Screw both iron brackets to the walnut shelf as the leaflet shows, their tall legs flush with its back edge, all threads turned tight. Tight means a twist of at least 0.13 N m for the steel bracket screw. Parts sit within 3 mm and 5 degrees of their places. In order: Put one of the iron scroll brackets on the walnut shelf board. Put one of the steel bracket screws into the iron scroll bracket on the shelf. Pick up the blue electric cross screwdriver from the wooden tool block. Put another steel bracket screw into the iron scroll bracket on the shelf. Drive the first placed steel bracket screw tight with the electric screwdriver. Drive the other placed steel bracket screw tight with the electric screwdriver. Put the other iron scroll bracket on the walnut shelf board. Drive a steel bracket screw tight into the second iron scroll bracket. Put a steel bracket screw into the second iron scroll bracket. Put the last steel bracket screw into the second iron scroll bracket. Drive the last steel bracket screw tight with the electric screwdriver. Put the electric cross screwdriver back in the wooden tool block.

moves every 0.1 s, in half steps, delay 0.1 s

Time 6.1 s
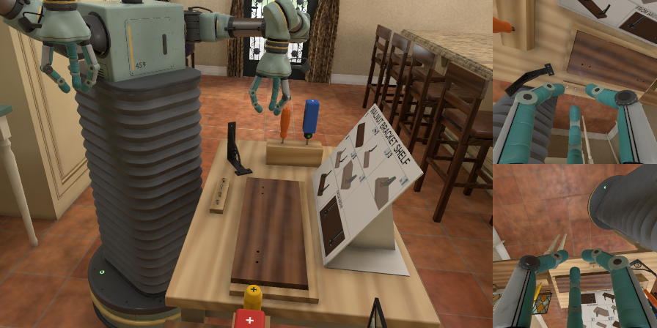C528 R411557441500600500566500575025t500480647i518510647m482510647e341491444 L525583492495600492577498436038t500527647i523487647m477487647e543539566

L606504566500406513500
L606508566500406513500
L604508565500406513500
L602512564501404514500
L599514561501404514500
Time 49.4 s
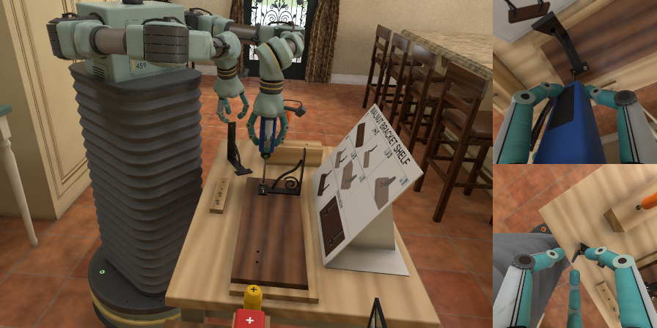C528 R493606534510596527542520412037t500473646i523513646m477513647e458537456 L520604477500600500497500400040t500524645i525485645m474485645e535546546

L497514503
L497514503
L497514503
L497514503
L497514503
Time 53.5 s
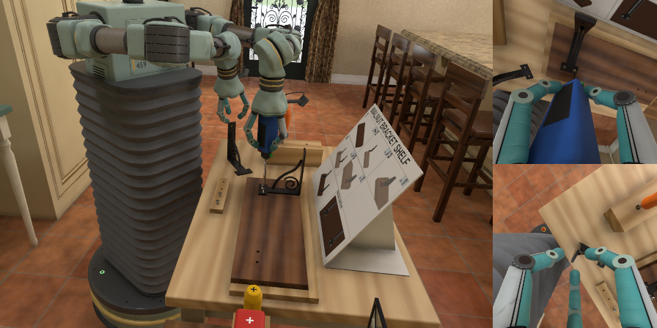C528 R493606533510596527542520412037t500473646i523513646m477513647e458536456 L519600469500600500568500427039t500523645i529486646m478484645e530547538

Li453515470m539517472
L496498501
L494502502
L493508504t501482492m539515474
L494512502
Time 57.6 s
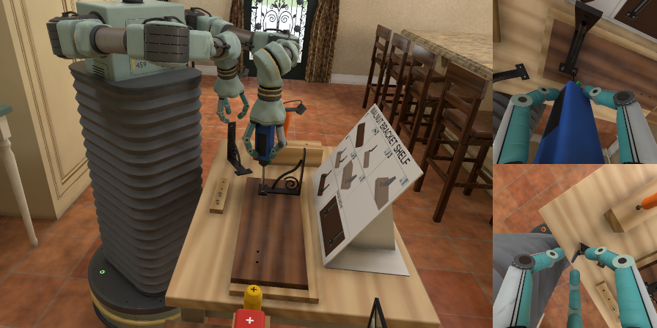C528 R493606533510596527542520412037t500473646i523513646m477513647e458536456 L518606468501600501572500431040t500523645i521478644m472490645e529551537

L500492500497432500500
L500490500497420500500t500480490i465529473
L501490502499416498500
L501488502500414500500t501479490i457522472m538510476
L501488502500434500500t501480490i455519472e494516492
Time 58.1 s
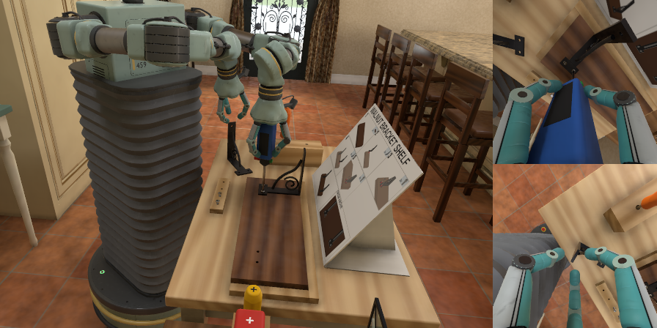C528 R493606533510596527542520412037t500473646i523513646m477513647e458536456 L519605468500600500598500480039t500523645i531488645m480483645e529553537

L500488503500462500500
L498490501
Lt501480490i455518471m536513476
hold
L496494501
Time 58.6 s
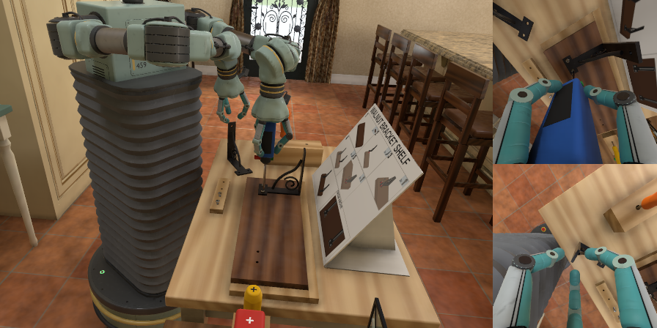C528 R493606533510596527542520412037t500473646i523513646m477513647e458536456 L519604468500600500600500497039t500523645i530487645m480483645e529554537

Lt501480490i454517471m536513476
Lt501480490
R497504500t500502500i499500500m501499500 L497490503t501480490m536514476
R500520500t500510497i488493496m513493495 L497470503t501481490i454517471
R500538500503498500500t500503500i498498500m503499500 L500448510t502481490
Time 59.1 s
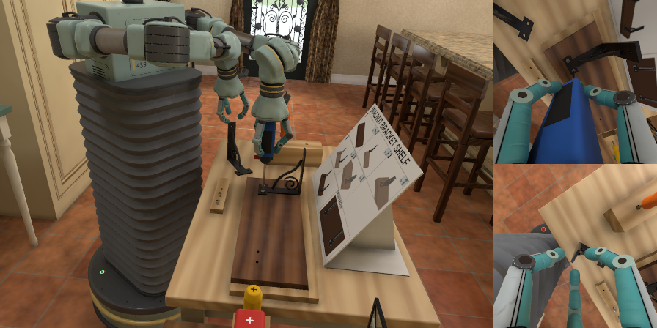C528 R493607533510596527542520412031t500476646i520512646m479512646e458537456 L519603468500600501600500496039t500523645i530486645m479484645e529554537

R500556500t500511496i486492494m514492494 L508426532t502481491i454517471m536513477
R500566500t500497501i503502502m496502502 L518418557t502481491
R498566501t500501501i500500502m500500502 L529420580t502481491i454517471m536513477
R497556503i502501503m498501503 L542426590t502481491
R497536503t500502501i498499501m502499501 L560434583t502481491i454517471
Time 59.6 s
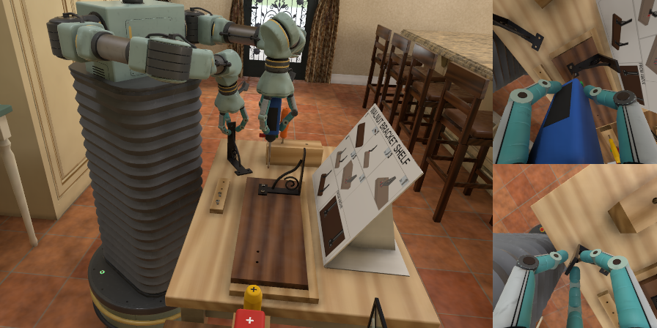C528 R494620533509595528543522412022t500480646i516509646m484509646e459546456 L524588479501600500600499496039t500523645i529486645m478485645e536544547

Rt500503501i497498501m504498501 L577438572t502481491m536513477
Rt500504500i496498500m504498500 L590444553t502481491i454516471
Rt500505500i496498500m504497500 L598450541t502481491
Rt500505500i495497500m505497500 L597462530t502481491m536513477
Rt500504500i496497500m505497500 L587476524t502481491
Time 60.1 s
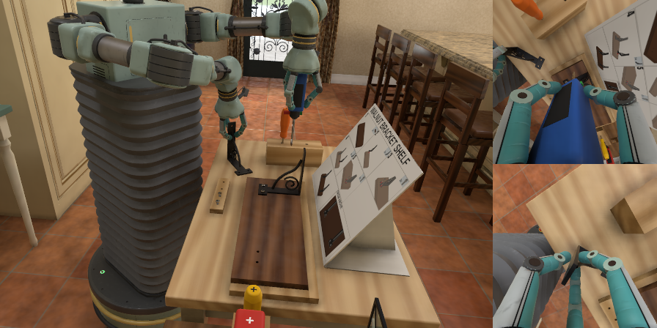C528 R494622533510595528543522412011t500486646i511507647m488507647e459548456 L544577491500600500600500496039t500523645i529485645m478485645e540534559

Rt500505500i498498500m505496499 L566498518t502481491
Rt500505497i492495495m508494495 L547512513t502481491
Rt500517490i477486483m523486483 L522514508t502481491
R497492500497500500500t500527480i466480468m535479467 Lt502481491
R496474501492500496500t500530478i463479464m537478463 L497498500t502481491
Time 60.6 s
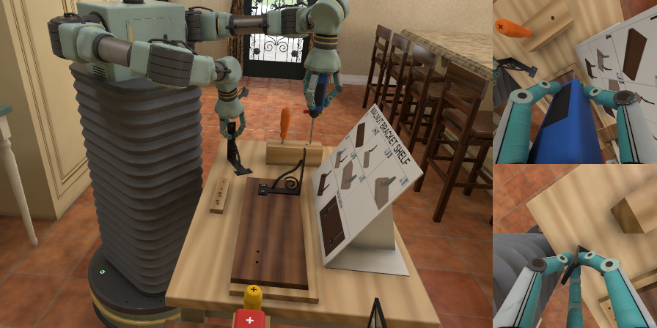C528 R494622533510596528543521412005t500489646i509505646m491506646e459548456 L554579494500600501600500496039t500523645i529485645m478485645e541534561

R494456502486500493500i464479465 Lt502481491
R495442504484500490500i465479465e511446520 Lt502482491
R495432504481500490500t500527481 Lt502482491
R497428503478500489500 Lt502482491
R495428504478500489500 Lt502482491
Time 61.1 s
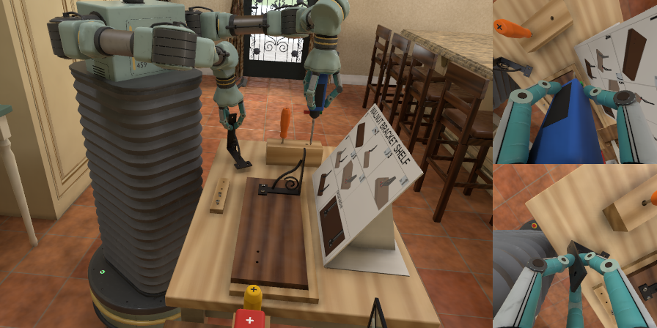C528 R494611534515598516543508410002t500492644i507506646m492506646e461536461 L554579494500600500600500496039t500523645i529485645m478485645e541534561

R494432502478500489500 Lt502482491m537512477
R494442502482500491500 Lt502482491
R496462501 Lt502482491
Lt502482491
Lt502482491
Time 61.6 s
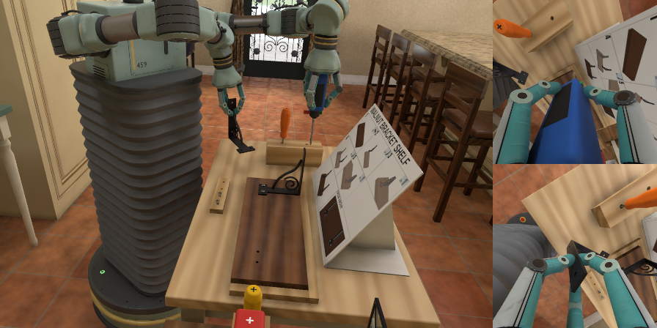C528 R494601534520598505544496410002t500492644i507506646m492506646e462524467 L554579494500600500600500496039t500523645i529485645m478485645e541534561

R497496500499500498500t500525483i466478465 Lt502482491
Lt502482491
Lt502482491i454516470
Lt502482491
Lt502482491
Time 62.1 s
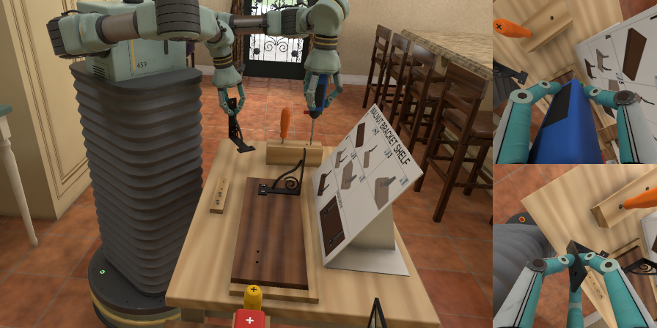C528 R494602534521598505544495410002t500492644i507506646m492506646e462524467 L554579494500600500600500496039t500523645i528484645m477485645e541534561

Lt502482492i454517471
Lt502482492
L494494499t502482492
Lt502482492
Lt502482491
L496494501t502482491
Lt502482491
Lt502482491
Lt502483491 B502497503
Lt502483491 B505489509
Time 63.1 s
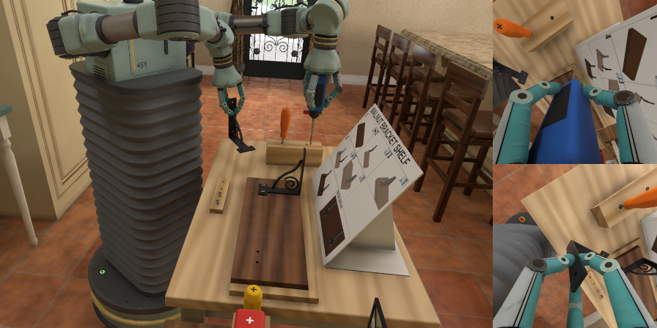C528 R494602534521598505544495410002t500492644i507506646m492506646e462524467 L554579494500600500600500496039t500523645i528484645m477485645e540534561

Lt502483491 B510478518
R494494492t500524483i466477464m536479463 L494496492500500500500t502483492 B516468527
Lt502483492 B521460534
Lt502483492i454517470 B525453540
Lt502483492 B528447545
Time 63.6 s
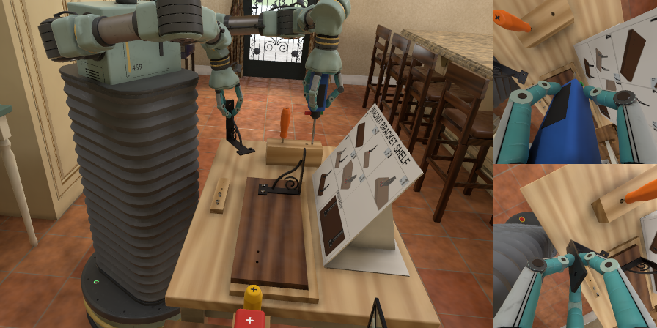C528 R491601524520598507551495414002t500491644i508505646m492505646e466524452 L554579490500600500600500505039t500523645i528484645m477485645e534534554

Lt502483492 B531443549
Lt502483492 B532441551
Lt502483492 B532440551
Lt502483492 B531441549
L494494499t502483492 B529445547
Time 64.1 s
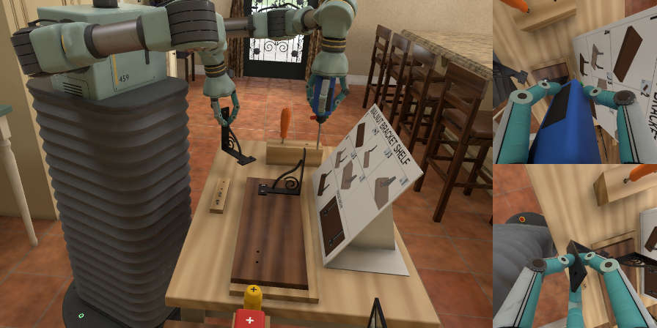C528 R489601506518598510566495425002t500491644i508505646m492505646e478524431 L558579483500600500597500523039t500523645i528484645m477485645e526534544

Lt502483492 B526450543
Lt502483492 B523456537
Lt502483492 B518464530
Lt502483492 B513474523
Lt502483492i454517470 B508484514
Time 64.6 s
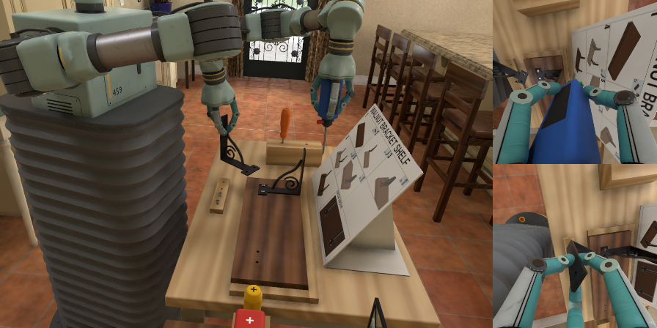C528 R489601490517598513576496435002t500491644i508505646m492505646e488524417 L560579477500600500593500537039t500523645i528484645m477485645e521534535

Rt500524484i466477463m536480463 Lt502483492
Lt502483492
Lt502483492
Lt502483492
Lt502483492
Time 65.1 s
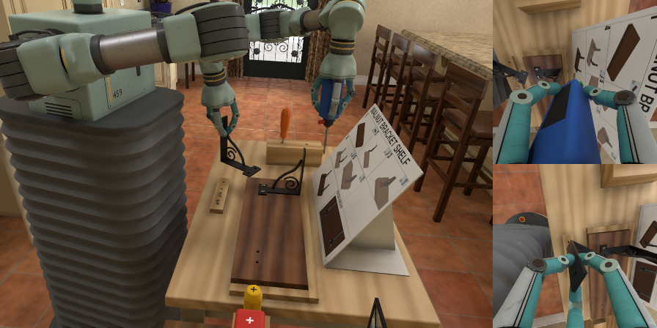C528 R489601490517598513577495436002t500491644i508505646m492506646e488524416 L561578479500600500592500538039t500523645i528483645m477485645e521534535

Lt502483492
Lt502483492
Lt502483492
Lt502483492
Lt502483492
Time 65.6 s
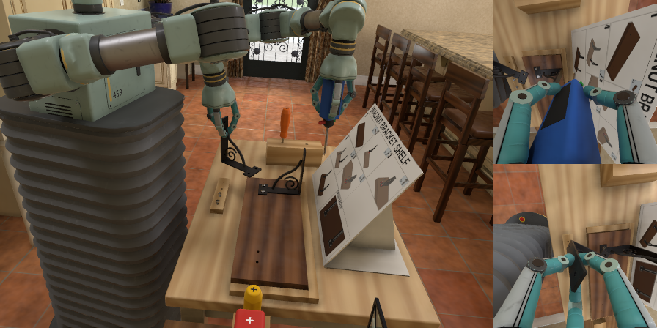C528 R490601490517598513577496436002t500491644i508505646m493506646e488524416 L561579478500600500593500538039t500523645i528483645m477485645e521534534

Lt502483492
Lt502483492
Lt502483492
R499486496500502500500 Lt502483492
R501472492500506500500 Lt502483492m538511477
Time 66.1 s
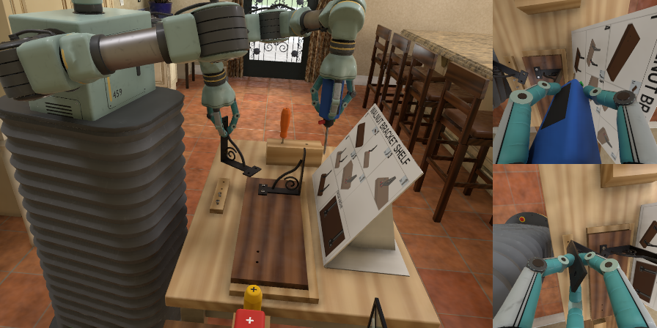C528 R490601490517598513577495436002t500491644i508505646m493506646e488524416 L561579478500600500593500538039t500523645i528483645m477485645e521534534

R513464471501522504500t500523485 Lt502483492
R527464444502546509500 Lt502483492
R544476418502566512500 Lt502483492
R551490401501580514500 Lt502483492
R556502395499584514500 Lt502483492
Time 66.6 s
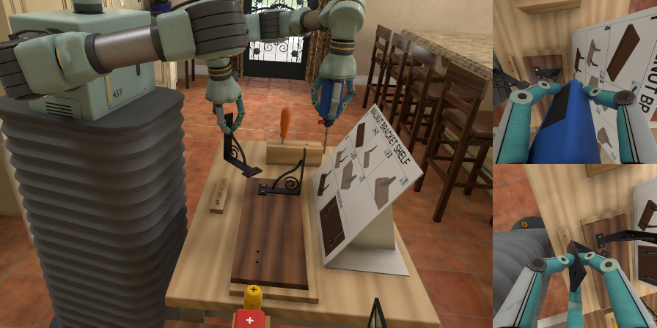C528 R495596480514598510556500417002t500491644i508505646m493505646e487522404 L561579478500600500592500538039t500523645i528483645m477485645e521534534

R556506395499586514500 Lt502483492
R557508396497588513500 Lt502483492
R556508395496588511500 Lt502483492
R556508395495588509500 Lt502483492
R556508395495588507500 Lt502483492
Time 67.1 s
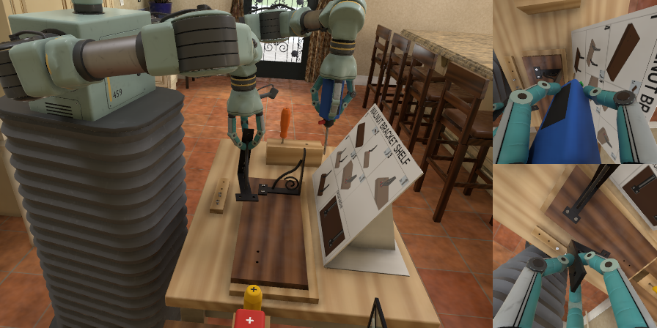C528 R508598457508600502495502400002t500491644i508505646m493505646e484525389 L561579478500600500593500538039t500523645i528483645m477485645e521534535

R556510395494588505500 Lt502483492
R558510394492588506500 Lt502483492
R558508394491586505500 Lt502483492
R557508396490586503500i465478462 Lt502483492
R557508396488586502500 Lt502483492
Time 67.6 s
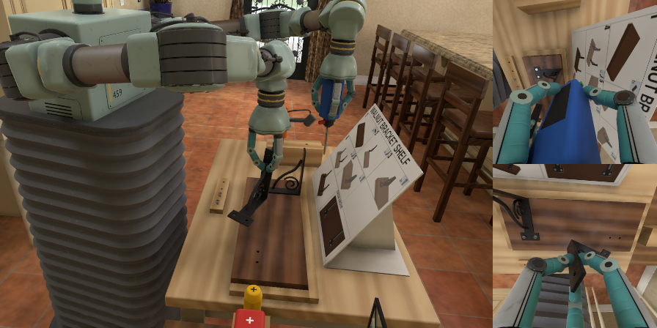C528 R520602434501600494435496424002t500491644i508505646m493505646e481528380 L561579478500600500593500538039t500523645i528483645m477485645e521534535

R557508396487588500500 Lt502483492
R556510395486588499500 Lt502483492
R556512398485586497500 Lt502483492
R549518405486578496500 Lt502483492
R544524418486568496500 Lt502483492
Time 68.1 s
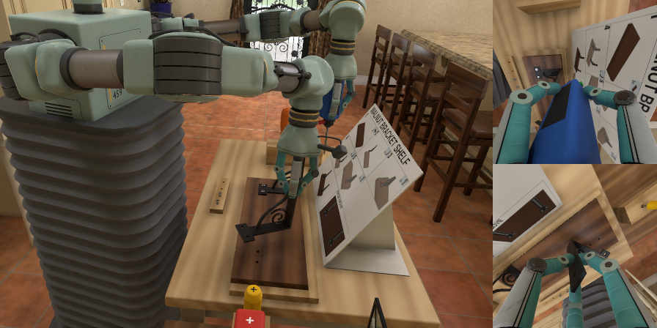C528 R533605412495599486402492479002t500491644i508505645m493505646e481532379 L561579478500600500593500538039t500523645i528483645m477485645e521534535

R530532439490550498500 Lt502483492
R518536462493532498500 Lt502483492
R508528481 Lt502483492
R501516494 Lt502483492
L496494501t502483492
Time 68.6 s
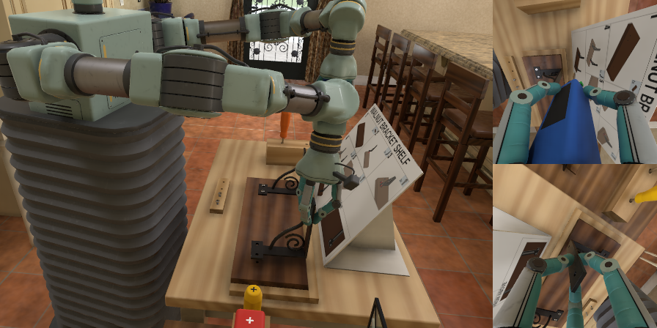C528 R539612401492598483401493509002t500491644i508505645m493505646e482537380 L561579478500600500593500538039t500523645i528483645m477485645e521534535

R496496501 Lt502483492
Lt502483492
Lt502483492
Lt502483492
Lt502483492
Lt502483492
Lt502483492
Lt502483492
R494494499500502503500 Lt502483492
Rt501523486 Lt502483492
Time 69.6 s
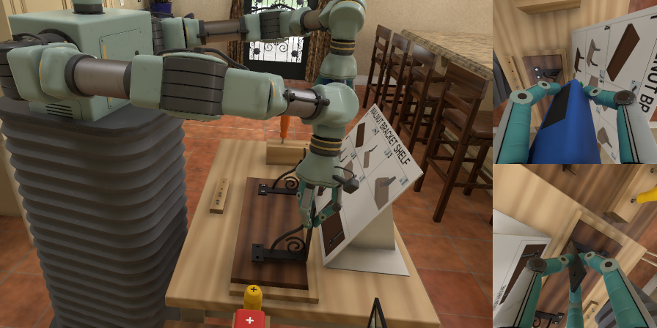C528 R539613401492598483401494509002t500491644i508505645m493505646e482537380 L561579478500600500593500538039t500523645i528483645m477485645e521534535

Lt502483492
R496494501500500500500 Lt502483492
Rt501524485m536480463 Lt502483492
R496498501 Lt502483492
R496502501500502497500 Lt502483492
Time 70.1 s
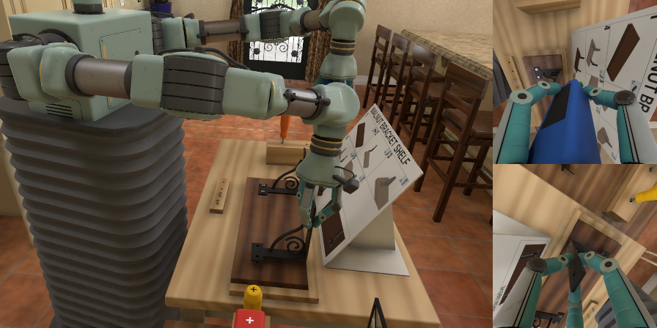C528 R539612401492598483401493510002t500490645i508504645m493505646e482537380 L561579478500600500593500538039t500523645i528483645m477485645e521534535

R497504503t501525484 Lt502483492
R497504503500502497500 Lt502483492
R497504503500502497500 Lt502483492
R496504501500504497500 Lt502483492
R496504501 Lt502483492
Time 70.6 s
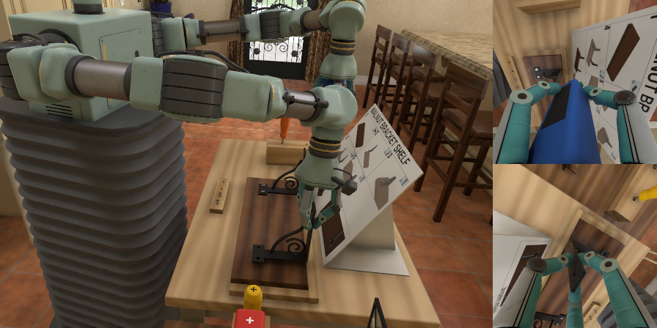C528 R539614402494598483401495511002t500490645i508504645m493505646e482539379 L561579478500600500593500538039t500523645i528483645m477485645e521534535

R496502501 Lt502483492
R496502501 Lt502483492
R496500501 Lt502483492i454517469
Lt502483492
Lt502483492
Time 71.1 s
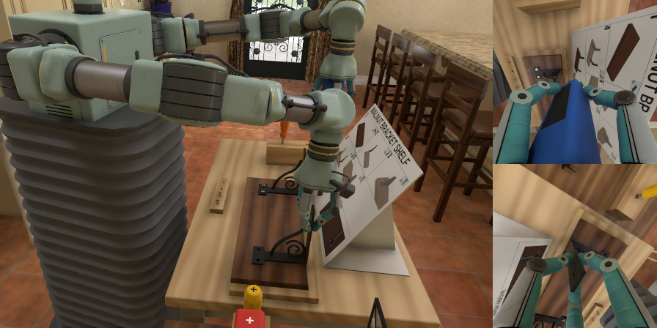C528 R539616402494598483401496513002t500490645i508504645m493505645e482540379 L561579478500600500593500538039t500523645i528483645m477485645e521534535

Lt502483492
R496496498 Lt502483492
Lt502483492
Lt502483492
Rt501525484 Lt502483492
R497498500499500498500t501518489i473483476m527485477 Lt502483492
Rt500505498i491494495m509495495 Lt502483492
Rt500499500i501500500m499500500 Lt502483492
Rt500498500i501501500m498501500 Lt502483492
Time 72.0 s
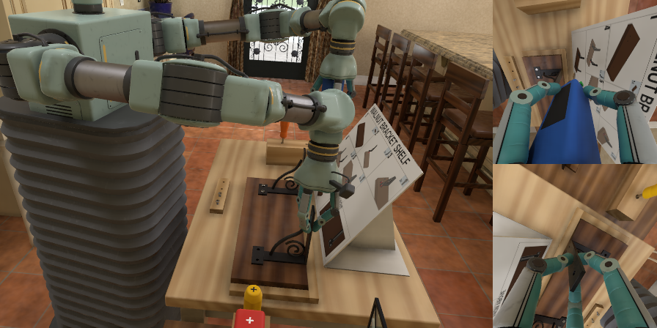C528 R539616402494598483401497513004t500489646i509505646m492505646e482539379 L561578478500600500593500538039t500523645i528483645m477485645e521534535

Rt500497499i502501499m498501499 Lt502483492
Rt500496499i503502499m496502499 Lt502483492
Rt500492501i506504500m493504500 Lt502483492
Rt500495501i507504500m492504500 Lt502483492
Rt500497501i505503501m494503501 Lt502483492
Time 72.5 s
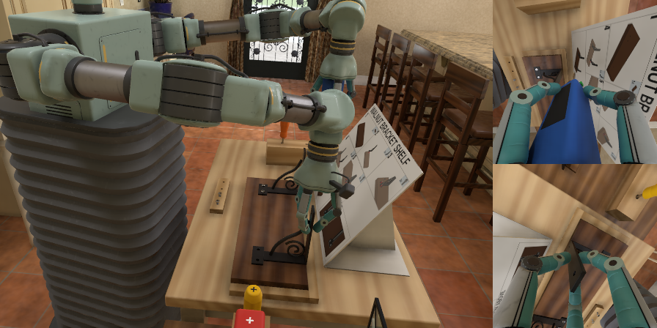C528 R539616402494598482401496513018t500482646i514508646m486509646e482540379 L561579478500600500593500538039t500523645i528483645m477485645e521534535

Ri502501501m498501501 Lt502483492
R494490499t500499501 Lt502483492
R494468499 Lt502483492
R494440499 Lt502483492
R497412500 Lt502483492
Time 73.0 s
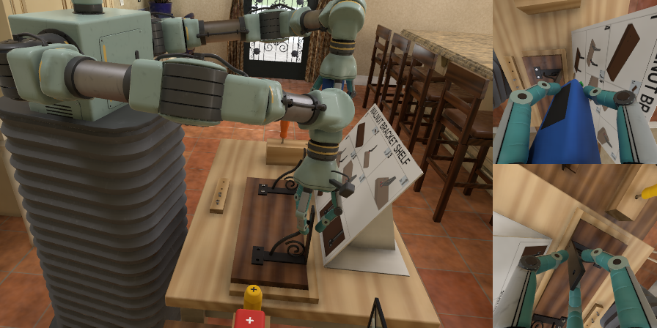C528 R539613402494598482401497512025t500480647i518510647m482511647e481537379 L561579478500600500593500538039t500523645i528483645m477485645e521534535

R489402506500502500500 Lt502483492
R466414525502508499500e488456492 Lt502483492m538511478
R437442549502516496500 Lt502483492
R412480569503524495500 Lt502483492
R401506578503528495500 Lt502483492i455518469
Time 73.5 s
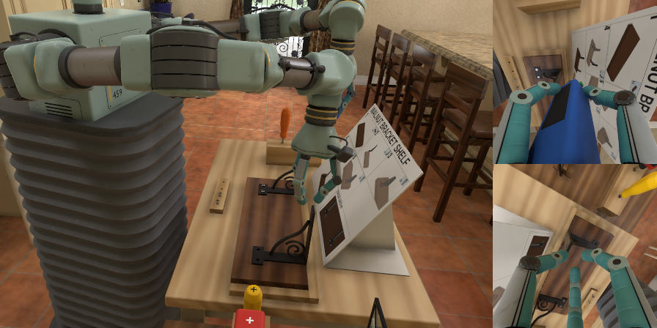C528 R533597407495598483402498518024t500480647i518510647m482511647e478528376 L561579478500600500593500538039t500523645i527483645m477485645e521534535

R395526583503530495500 Lt502483492
R395532583503530495500 Lt502483492
R393534584505530496500 Lt502483492
R395534586506530495500 Lt502483492
R396536588506532495500 Lt502483492
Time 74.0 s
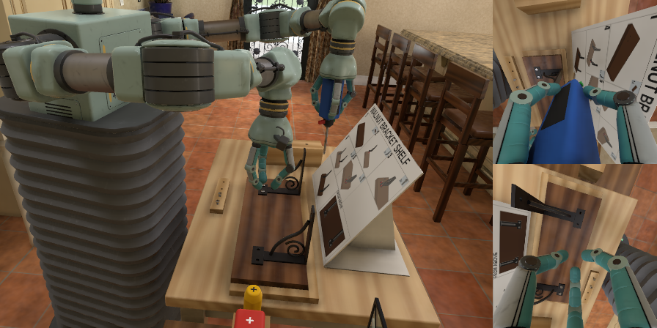C528 R511603425496599487408502539025t500480647i518510647m482511647e478534374 L561579478500600500593500538039t500523645i527483645m477485645e521534535

R402538588506534495500 Lt502483492
R411542591506540495500 Lt502483492
R424548593506542495500 Lt502483492
R441552592506546495500 Lt502483492
R456552588506546495500 Lt502483492
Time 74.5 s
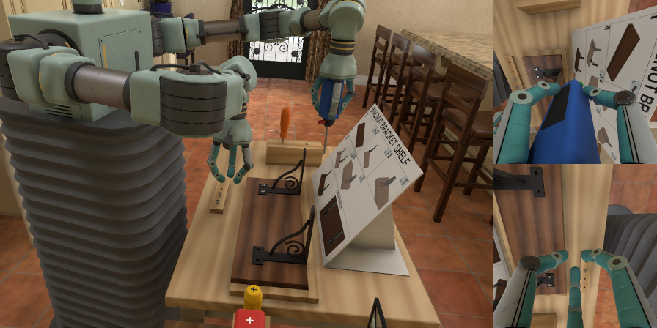C528 R493613445498600491422504562024t500480647i518510647m482511647e484548383 L561579478500600500593500538039t500523645i527483645m477485645e521534535

R472554582508546494500 Lt502483492
R481554578509546495500 Lt502483492
R489558571509542495500 Lt502483492
R491560562507538496500 Lt502483492m538511477
R492564548505530496500 Lt502483492
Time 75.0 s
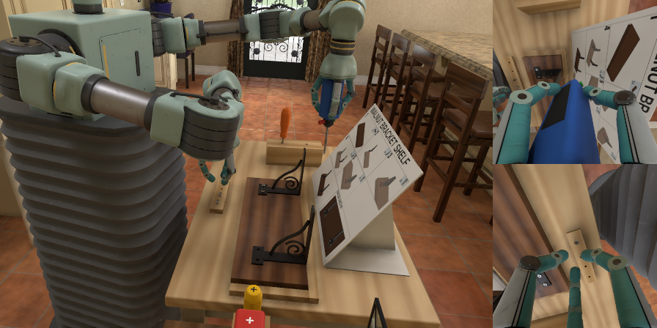C528 R488625462499600497447502585024t500480647i518510647m482511647e486564396 L561579478500600500593500538039t500523645i527483645m477485645e521534535

R494558533503522497500 Lt502483492
R495540519 Lt502483492
Lt502483492
Lt502483492
Lt502483492
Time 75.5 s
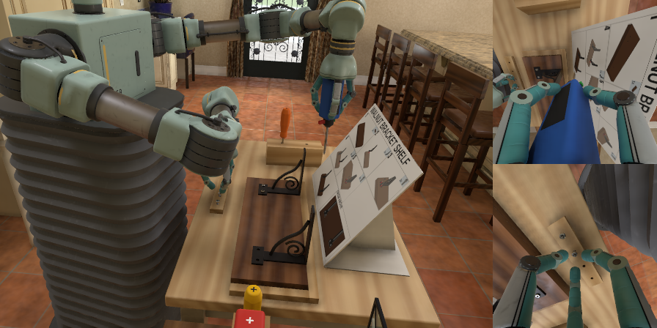C528 R488635468500600499458501591024t500480647i518510647m482511647e485571400 L561579478500600500593500538039t500523645i527483645m477485645e521534535

Lt502483492
Lt502483492i455519469
Lt502483492
Lt502483492
R499498496 Lt502483492
Lt502483492
Lt502483492
Lt502483492
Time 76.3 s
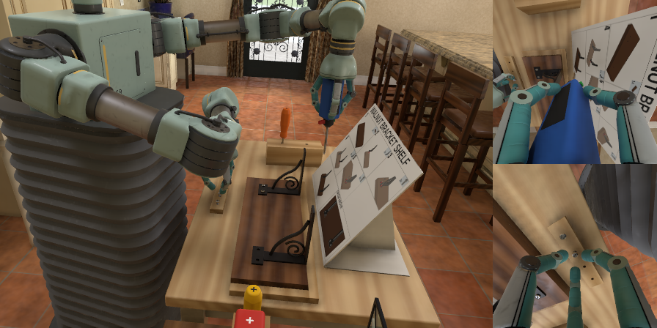C528 R488635468500600499457501590024t500480647i518510647m482511647e485571399 L561579478500600500593500538039t500523645i527483645m477485645e521534535

Lt502483492
Lt502483492
Lt502483492
R497502500 Lt502483492
R497508500503500500500 Lt502483492
R497514500 Lt502483492
R496516498t500501500i499499500m501499500 Lt502483492
R496514498t500505500i495497500m504497500 Lt502483492
R497514500t500505500m504497500 Lt502483492
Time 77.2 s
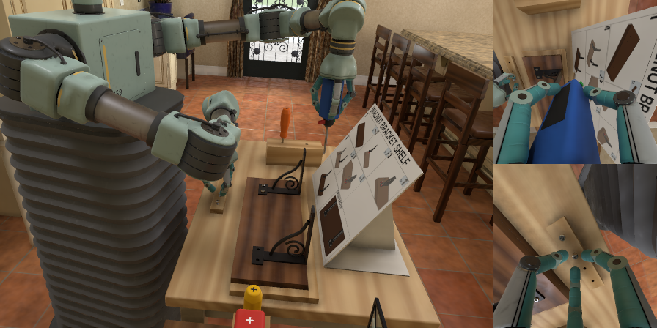C528 R488637468500600500457500590023t500480647i517510647m483510647e484573399 L561579478500600500593500538039t500523645i527483645m477485645e521534535

R497510500t500506500i495497500m505497500 Lt502483492
R497506500t500505500i495497500m505497500 Lt502483492
Rt500505500i495497500m505497500 Lt502483492
Rt500506500i495497500m505497500 Lt502483492
Rt500502499i498499499m502499499 Lt502483492
